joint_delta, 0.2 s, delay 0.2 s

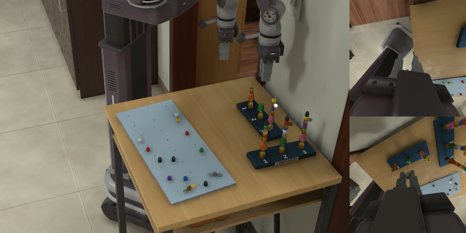R joints -3 39 26 87 0 27 -30, 477 -167 989, 0 0 -100, 56 -83 0, 14. L joints -40 22 65 92 5 1 64, 256 23 907, -1 0 -100, 48 -88 -1, 26. Torso joints 857. Camera 889 -1619 1937, -36 71 -60, 89 46 1

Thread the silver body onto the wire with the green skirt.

R501529508484499480499496
